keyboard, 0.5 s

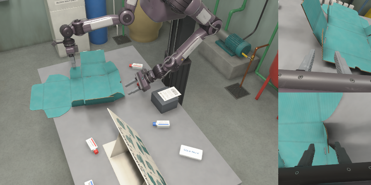R -372 1016 1269, 10 97 -21, -22 23 95, 46. L -27 1027 1064, -84 52 -16, -31 -21 93, 45. Base. Camera 1118, 2 70 71, 100 -3 0

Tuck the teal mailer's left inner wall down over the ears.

R> d5 f41 s12 x14 L> a40 f29 s10 k1 j2 x3
